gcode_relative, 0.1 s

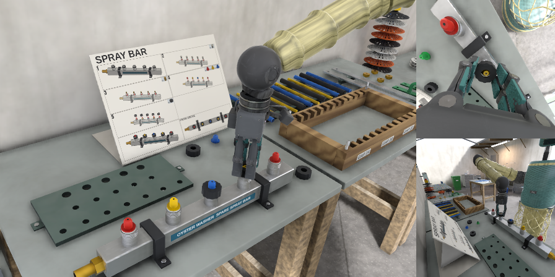R 633 -94 119, -1 0 -100, -40 91 0, 39. Base. Camera 273 530 613, 52 -68 -52, -77 -63 6

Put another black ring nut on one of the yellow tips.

G91 G1 X0.1 Y-0.2 Z-3.3 A0.0 B0.1 C-4.3 S28.4
